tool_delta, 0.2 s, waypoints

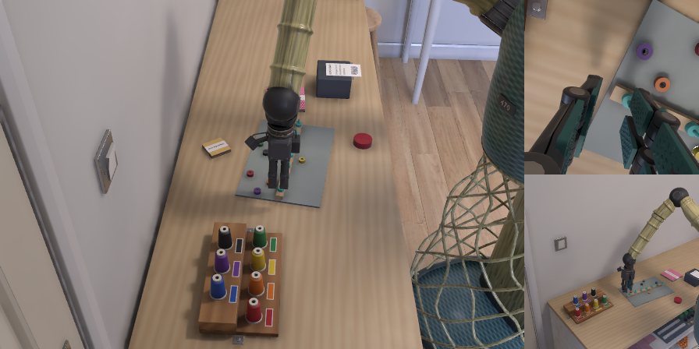R 45 991 1102, -1 100 0, 6 0 100, 30. Base. Camera 1080, 0 67 75, 100 0 0

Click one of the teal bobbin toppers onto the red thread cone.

R494524512499500500500 B500500500
